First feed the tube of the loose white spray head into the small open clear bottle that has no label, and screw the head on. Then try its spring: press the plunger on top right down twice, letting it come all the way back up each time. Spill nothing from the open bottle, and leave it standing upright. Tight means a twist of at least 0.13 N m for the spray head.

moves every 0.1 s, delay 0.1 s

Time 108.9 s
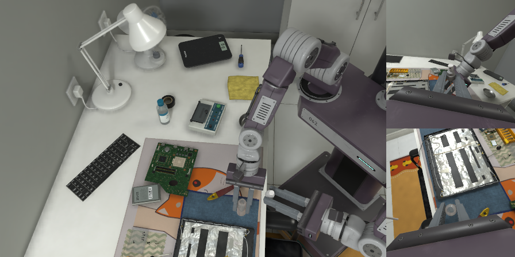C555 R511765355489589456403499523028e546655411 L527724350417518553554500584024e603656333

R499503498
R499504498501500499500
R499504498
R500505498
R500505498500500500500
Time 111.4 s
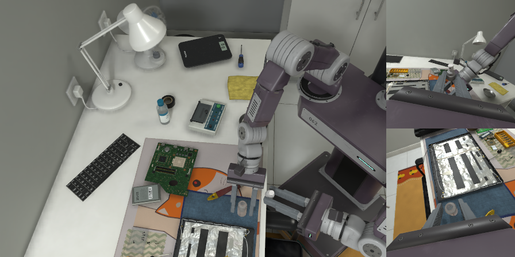C555 R512769355487580442403501522046e541658412 L527724350417518553554500584024e602656334

R497503498484500504500 L486510505493501499500
R498502498484500504500 L484512507492502499500
R499502498484500503500 L483512507492502499500
R500502497485500503500 L483513506492502500500
R500502498485500503500 L484514506491502500500
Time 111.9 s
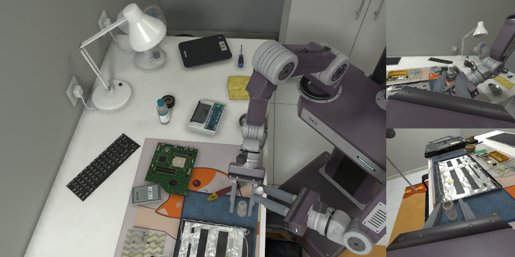C555 R511770354482560422403500523046e532667412 L520729354419525553557510582024e598658337

R500502498485500503500 L486515505491502500500
R500502499486500503500 L487515504492501499500
R500501499490500502500 L489514504493501499500
R500501498495500501477 L492512503495501500500
L495508501497500500500
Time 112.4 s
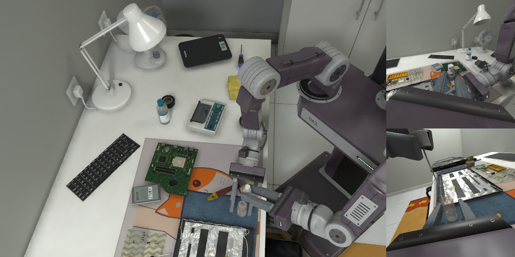C555 R511770354479539410403500523046e524680413 L513736358421533552560521577024e593660340

L497504499
hold
hold
hold
R500501499500500500494
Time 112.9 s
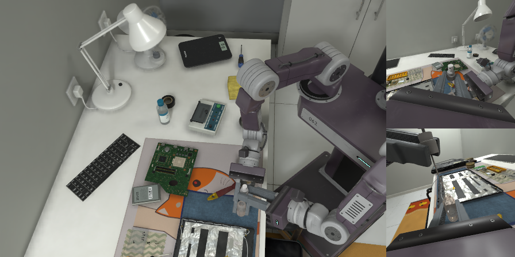C555 R511770354479538410403500523028e524681413 L511738358421534551560524577024e592661340

hold
hold
hold
hold
R500502499
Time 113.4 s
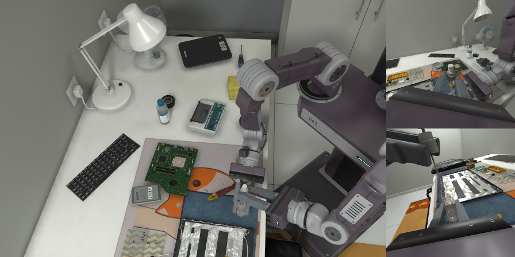C555 R511770354479538410403500523027e524681413 L511738358421534551560524577024e592661340

hold
hold
hold
L500503499
R500501499 L500505499
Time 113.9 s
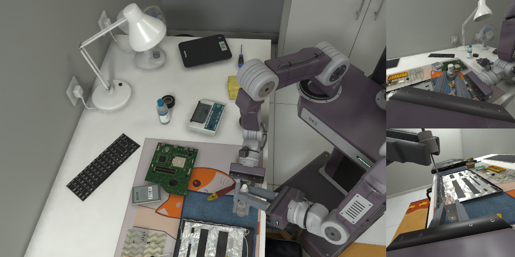C555 R511770354479538410403500523027e524681413 L511738358421534551560524577024e592661340

L499508499
L499511499499501500500
L499515499
L499518499500500500500
L499521499
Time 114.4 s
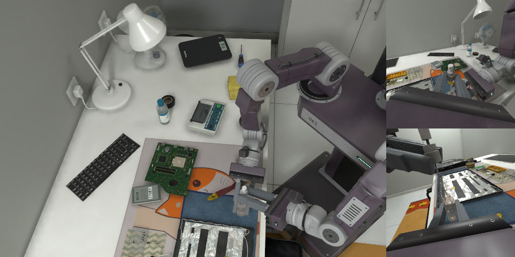C555 R511770354479538410403500523027e524681413 L511742359422535551561524576024e590664339

L499523498
L499523498
L499521498
L499517499
L499512499
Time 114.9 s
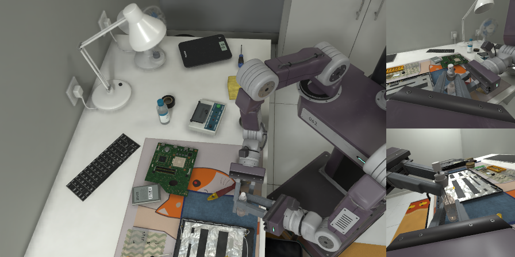C555 R511770354479538410403500523027e524681413 L511753359421534551560524576024e585672337

L500507498
L500507498
hold
hold
hold
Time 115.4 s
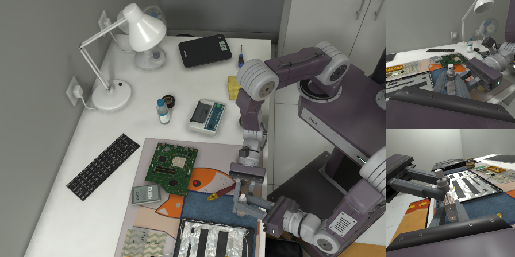C555 R511770354478537410403499523027e524682413 L511755359421533552560524576024e584675336

hold
hold
hold
hold
hold
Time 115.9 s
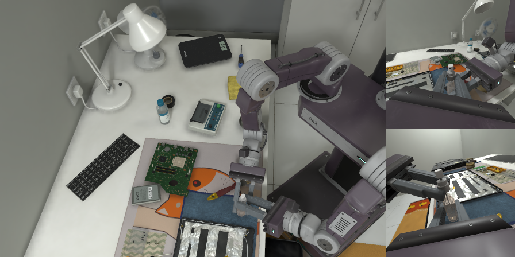C555 R511770354478537410403499523027e524682413 L511755359421533552560524576024e584675336

hold
hold
hold
hold
hold
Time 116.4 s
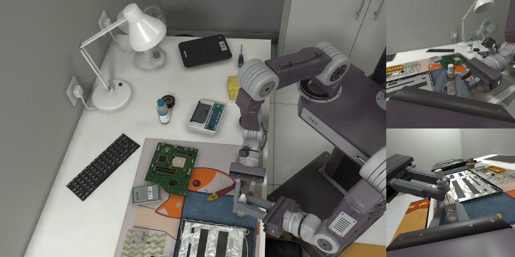C555 R511770354478537410403499523027e524682413 L511755359421533552560524576024e585675336

hold
hold
hold
hold
hold
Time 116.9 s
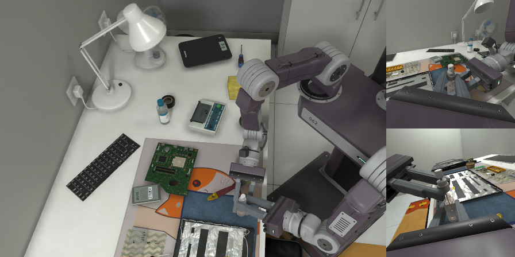C555 R511770354478537410403499523027e524682413 L511755359421533552560524576024e585675336

hold
hold
hold
hold
hold
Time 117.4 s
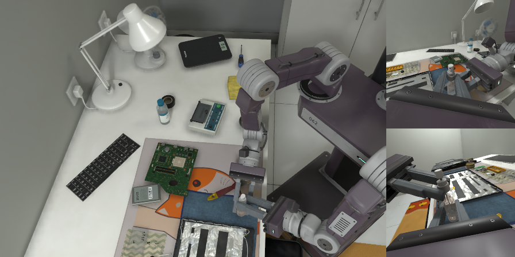C555 R511770354478537410403499523027e524682413 L511755359421533552560524576024e585675336

hold
hold
hold
hold
L499505498500499498500
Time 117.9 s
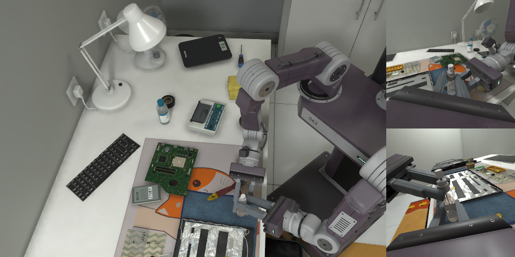C555 R511770354478537410403499523027e524682413 L511755359421533552560524576024e585675336

L500504498501499497500
L500503499503500495500
L500502499505500493500
L499502499506500493500
L499499499506500494500
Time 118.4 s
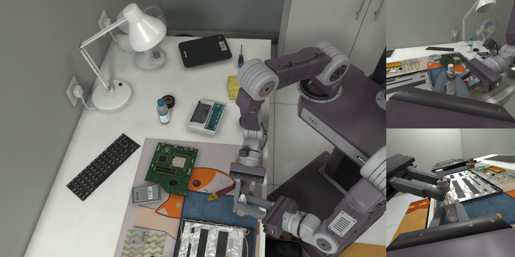C555 R511770354479537410403499523027e524682413 L511755359423535553561517577024e585674336

L500500498505500496500
hold
hold
L499501499
hold
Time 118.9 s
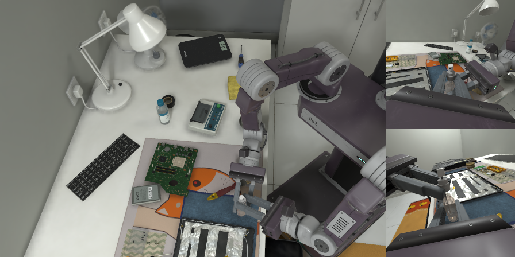C555 R511770354479538410403500523027e524681413 L511755359425536555562509578024e585674336

hold
hold
hold
L500502499
L500503500
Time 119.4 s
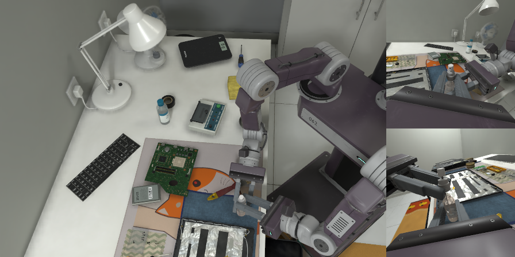C555 R511770354479538410403500523027e524681413 L510755359425536555562509578024e585674336

L500504500
L499505499
L499506498
L500506498
L500506498
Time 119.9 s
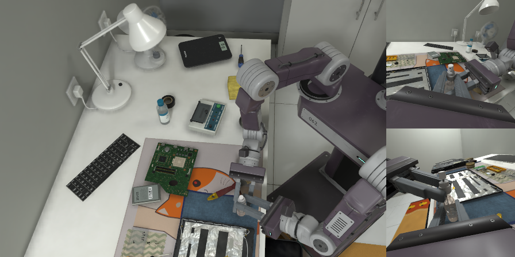C555 R511770354479538410403500523027e524681413 L510756359425536555562509578024e584675336

L500506499
L499506499
L499506499
L500500498
L500500498
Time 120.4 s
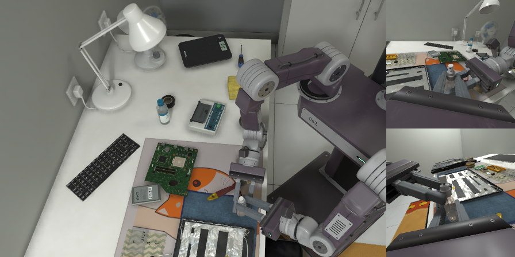C555 R511770354479538410403500523027e524682413 L510758359425536555562509578024e584677335

hold
hold
hold
hold
hold
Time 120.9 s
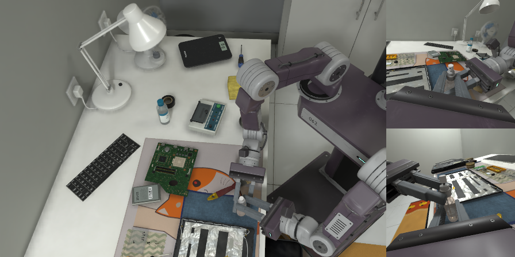C555 R511770354479538410403500523027e524681413 L511758359425536555562509578024e584676335

hold
L499502499501500500511
hold
hold
hold
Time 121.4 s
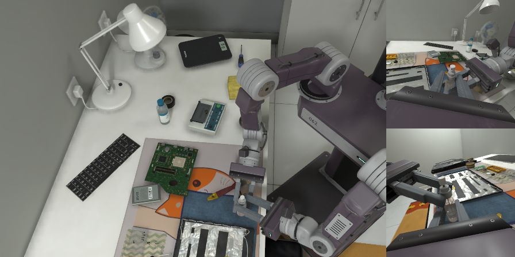C555 R511770354479538410403500523027e524681413 L510758359425536555562508578035e584677335

hold
hold
L500501498497500496500
L500501498494499490500
L500501499490499483500
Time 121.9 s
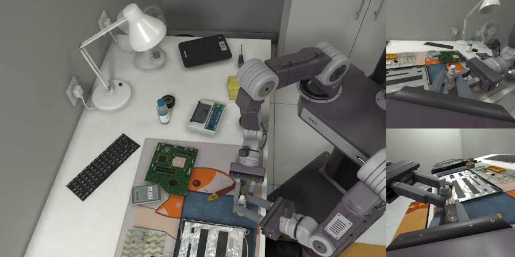C555 R511770354479538410403500523027e524681413 L510758359426538555562508578035e584676336

L501502500487499478500
L501502498485499475500
L501501497484498474500
L500501497484498475500
L500501498484498476500
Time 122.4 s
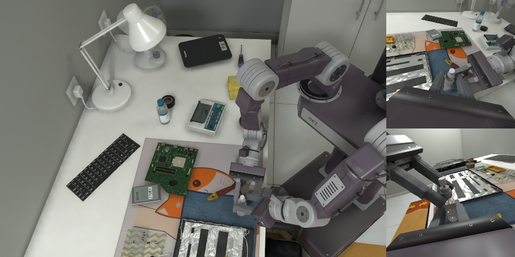C555 R511770354479537410403500523027e524681413 L511758359446574540563504578035e586661348

L500501498484498475500
L501501497484497474500
L502502495484497475500
L502503495484497477500
L502502495488498482500
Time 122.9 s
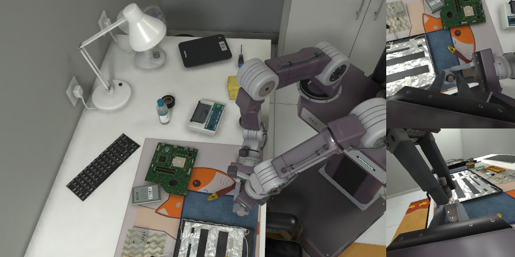C555 R511770354479538410403500523027e524681413 L511758359482597514561500579035e580665360

L501502496492498488500
L501502498496499494500
L501502499
hold
hold
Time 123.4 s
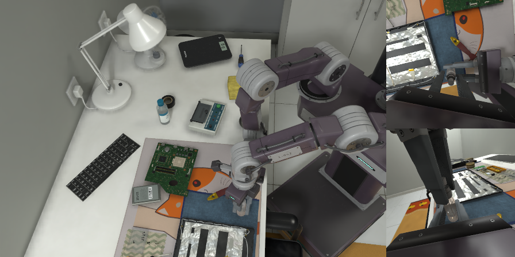C555 R511770354479538410403500523027e524681413 L512758359500600500559500581035e573676365

hold
L500501499500500500494
hold
hold
hold
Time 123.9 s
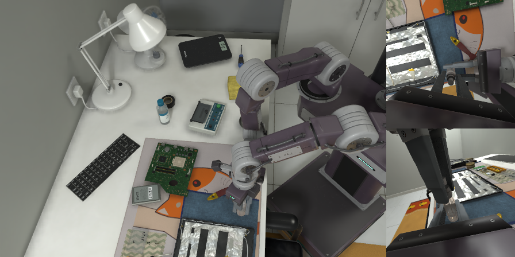C555 R511770354479537410403500523027e524681413 L512758359500600500559500580029e573676365

L500501498500500500489
hold
L500501498500500500493
R500502499
L500501498500505500500
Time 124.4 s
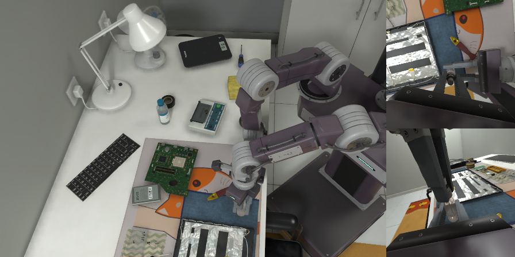C555 R511770354479537410403500523027e524681413 L512758359500600500559500581022e573675365

L500501498500515500504
L500501498500529499500
L500501498500543499500
L499501498500552500500
L500501498500556500500
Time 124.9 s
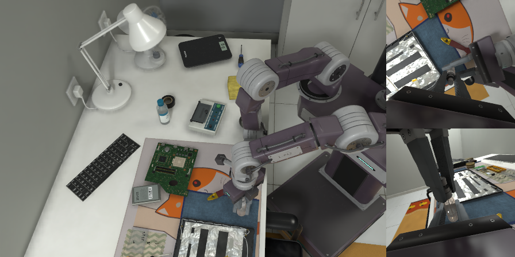C555 R511770354479538410403500523027e524681413 L512758359500600500585500553022e573676365

L500501498500557500500
L500502499500557500500
L500502499499556499500
L500501498499556499500
L500501498500556500500
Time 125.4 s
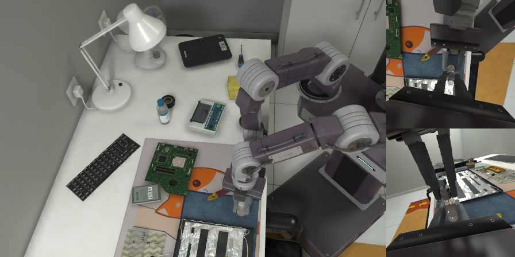C555 R511770354479537410403500523027e524681413 L512758359500600500590500457022e573675365

L500501498500557500500
L500501498499557500500
L500502498499556500500
L500502498499556500500
L500501498499557500500
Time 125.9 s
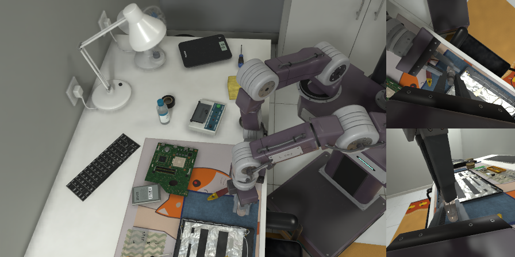C555 R511770354479537410403499523027e524681413 L512759359499600500512500401022e573675364

L500501498499557500500
L500501498499556500500
L500501498499556500500
L500501497499557500500
L500501497500557500500
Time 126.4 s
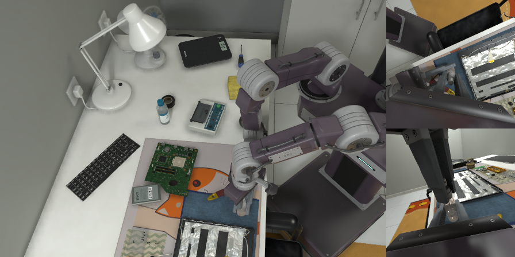C555 R511770354478537410403499523027e524681413 L512759359500600501423500436022e573676365

L500501497500556500500
L500501497499556500500
L500502498499556501500
L500502498500557501500
L499501498500557500500
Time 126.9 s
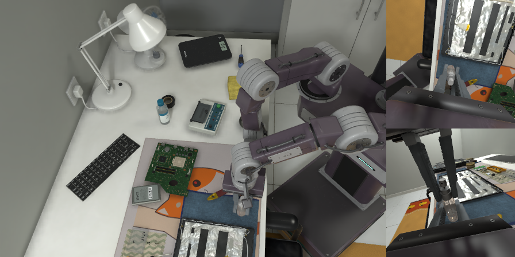C555 R511770354479538410403499523027e524681413 L512759359500600500405500531022e573676365

L499501497500551500500
L499501498500541500500
L500501498500527500500
L500501498500513501500
hold
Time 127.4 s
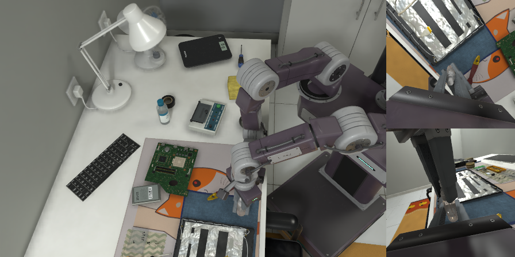C555 R511770354479538410403499523027e524681413 L512759359501600500456500590022e573676365

L499501498500500500500
hold
L499501498
L500501498500500500510
hold
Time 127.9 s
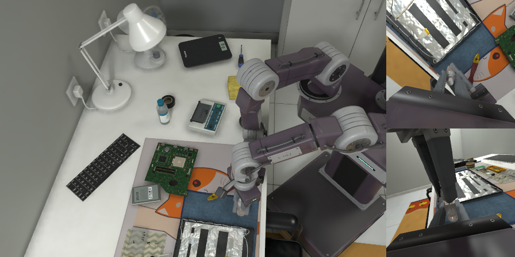C555 R511770354479538410403499523027e524681413 L512759359501600500459500591022e573676365

hold
hold
L499501499500498500500
L499501499500490500500
L500501499500479500500
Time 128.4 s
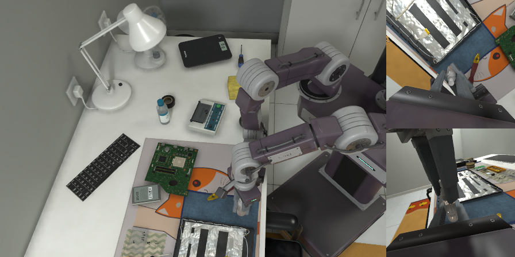C555 R511770354479537410403500523027e524681413 L512759359500600500459500591032e573676365

L500501499500465500500
L500501498500453500500
L499501498500447501500
L500501499500446501500
L500501499501446500500
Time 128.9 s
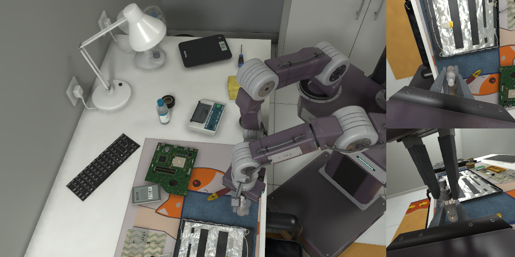C555 R511770354479537410403500523027e524681413 L512759358500600500412500547032e573676365

L500501499501446500500
L500502498500446500500
L500501499500446500500
L500501499500446500500
L499501499501446500500
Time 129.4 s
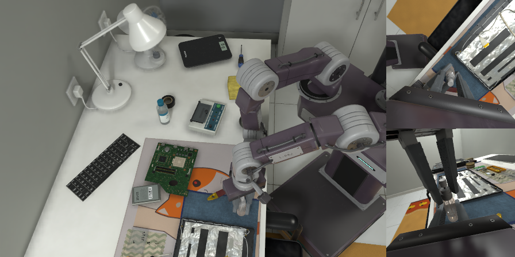C555 R511770354479537410403500523027e524681413 L512759359499600500411499455032e573675365

L499501498501446500500
L500501498500446500500
L500501498500446500500
L500501499501446500500
L500501499501446500500
